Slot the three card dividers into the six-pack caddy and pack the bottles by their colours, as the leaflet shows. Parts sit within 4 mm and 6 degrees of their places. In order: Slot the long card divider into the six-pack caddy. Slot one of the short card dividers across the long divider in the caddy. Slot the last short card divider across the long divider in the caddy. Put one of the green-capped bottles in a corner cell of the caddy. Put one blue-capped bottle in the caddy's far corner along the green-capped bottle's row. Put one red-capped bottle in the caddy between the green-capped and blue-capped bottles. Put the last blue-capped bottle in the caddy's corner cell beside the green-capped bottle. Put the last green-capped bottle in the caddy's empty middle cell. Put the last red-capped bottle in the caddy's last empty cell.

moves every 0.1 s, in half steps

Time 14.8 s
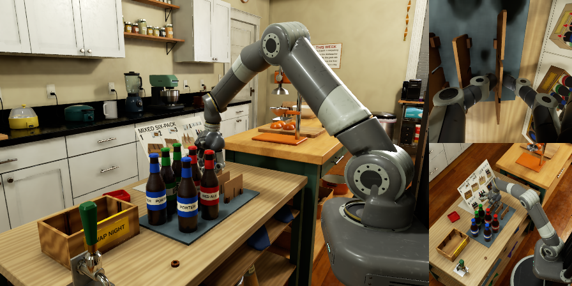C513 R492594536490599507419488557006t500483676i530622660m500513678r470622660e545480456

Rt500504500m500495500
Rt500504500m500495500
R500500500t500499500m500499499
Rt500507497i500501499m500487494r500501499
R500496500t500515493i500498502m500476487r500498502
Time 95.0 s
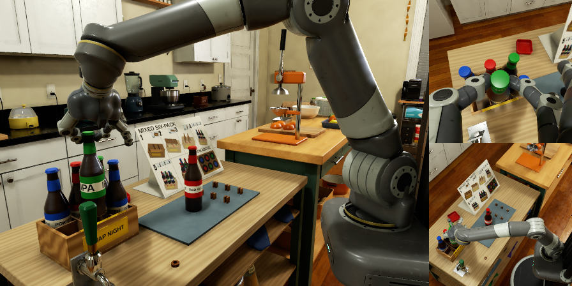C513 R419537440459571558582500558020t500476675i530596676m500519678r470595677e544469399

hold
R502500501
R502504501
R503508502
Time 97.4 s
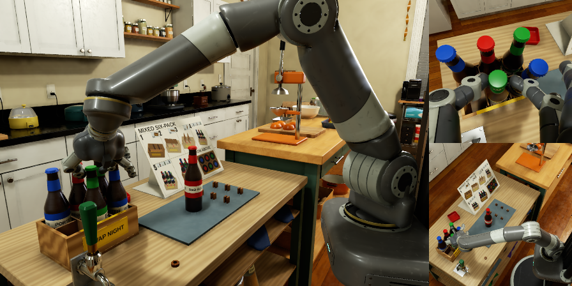C513 R419560441459571558582500558035t500469675i530602673m500527678r470602673e538473396

Rt500492500i500516490r500521487
R500502500t500499500i500515490r500516489
Rt500502500i500512491r500511491
R500502500i500509493r500507494
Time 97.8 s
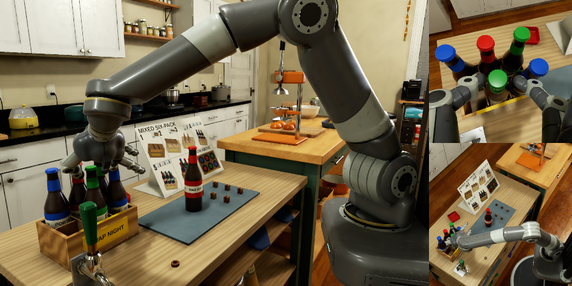C513 R419561441459571558582500558042t500465675i530621660m500531678r470621660e538473396

Ri500504496
Ri500505496
hold
R504486495r500501499
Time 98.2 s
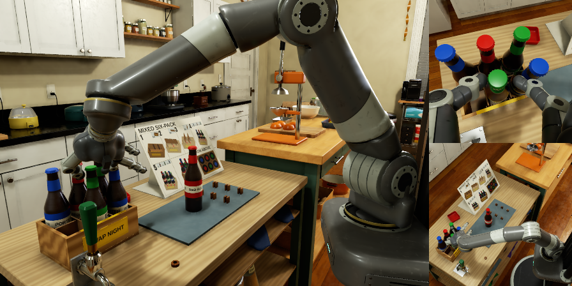C513 R419560440460571558582500558041t500466675i530624658m500531678r470624658e538473396

R510464490
R527448498t500499500m500502500
R548444517
R566452538
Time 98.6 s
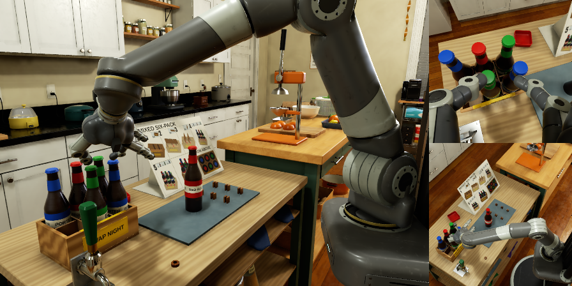C513 R427549442459571558582500558043t500466675i530625657m500532678r470625657e546468398

R577464557
R581476565
R583482569
R582488568
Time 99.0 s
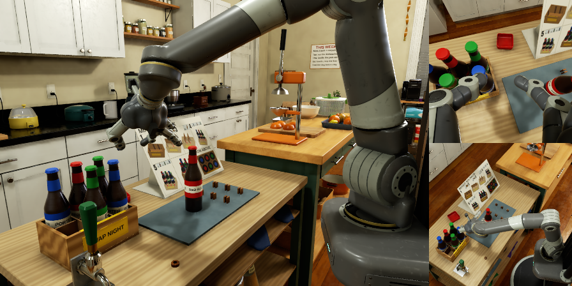C513 R445544456459571557581500558044t500466675i530625657m500533678r470625657e563460405

R582492568
R584498567
R584500567
R584504567
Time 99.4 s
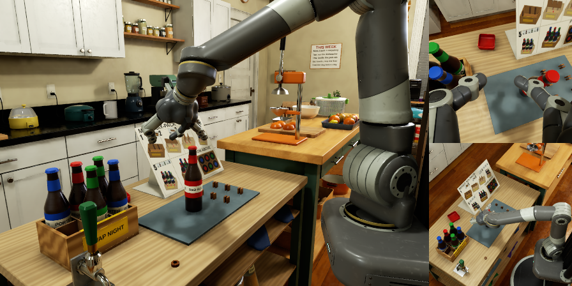C513 R463544471459571557581500558044t500466675i530625657m500533678r470625657e579457413

R583506566
R582508568
R578508565
R563514553
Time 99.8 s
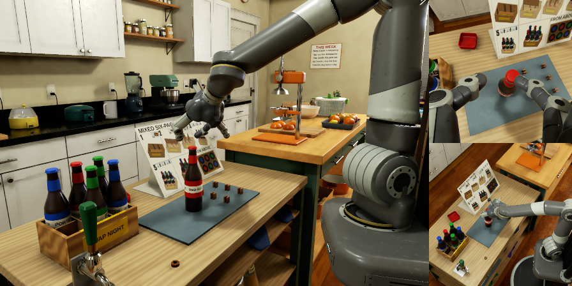C513 R481546486459571557581500558044t500466675i530625657m500533678r470625657e594456417

R535524537500500500500
R513522523
R504512508
hold
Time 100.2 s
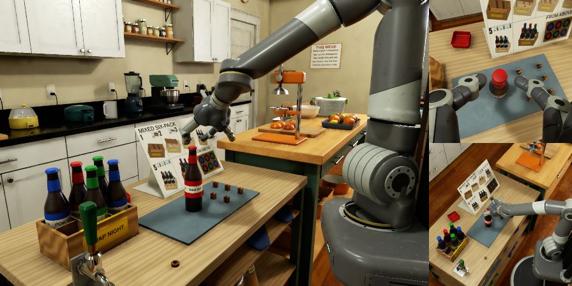C513 R484550490459571557581500558044t500466675i530625657m500533678r470625657e595456418

hold
hold
hold
R496508505
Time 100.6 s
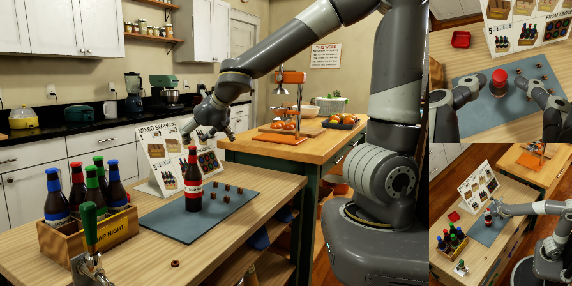C513 R484550490459571557581500558044t500466675i530625657m500533678r470625657e595456418

R493518510
R489526514
R491530515t500503500m500496500
R493530512t500504500m500495500
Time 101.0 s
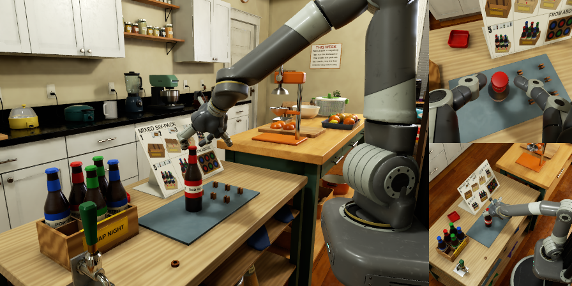C513 R482555493459571557581500558043t500466675i530625657m500532678r470625657e588456417

R495528506m500495500
R498522503t500504500m500495500
R500514500t500504501m500495500
R502508501t500504501m500495500
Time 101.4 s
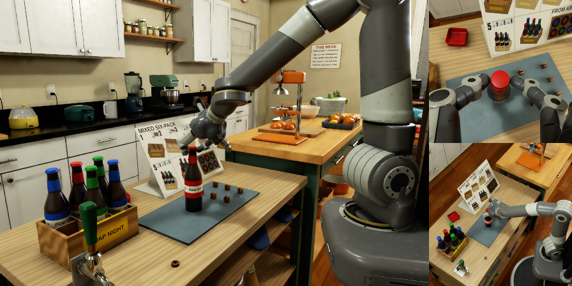C513 R482560494459571558581500558031t500471676i530625657m500525678r470625657e583456416

R500506500t500504500m500495500
Rt500505500m500495500
Rt500506500m500495500
Rm500499500
Rt500507497i500497503m500488495r500497502
